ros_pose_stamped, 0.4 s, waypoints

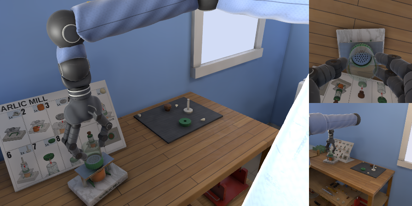R 615 304 159, 0 1 -100, -33 94 1, 48, tips 0 -35 176, 15 36 178, -15 36 178. Base. Camera 22 327 583, 82 -34 -45, -41 -91 -5
pose: {position: {x: 0.6154, y: 0.3040, z: 0.1589}, orientation: {x: 0.169, y: -0.986, z: -0.004, w: 0.001}}
gripper: {position: 0.0483}
thumb: {thumb_x: 0.0000, thumb_y: -0.0346, thumb_z: 0.1761}
index: {index_x: 0.0152, index_y: 0.0363, index_z: 0.1776}
middle: {middle_x: -0.0152, middle_y: 0.0361, middle_z: 0.1777}
base: {forward: 0.0000, left: 0.0000, turn_left: 0.000}

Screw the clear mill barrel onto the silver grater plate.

pose: {position: {x: 0.6145, y: 0.3017, z: 0.1575}, orientation: {x: -0.177, y: -0.984, z: -0.001, w: 0.003}}
gripper: {position: 0.0337}
thumb: {thumb_x: 0.0000, thumb_y: -0.0273, thumb_z: 0.1746}
index: {index_x: 0.0152, index_y: 0.0282, index_z: 0.1761}
middle: {middle_x: -0.0152, middle_y: 0.0280, middle_z: 0.1761}
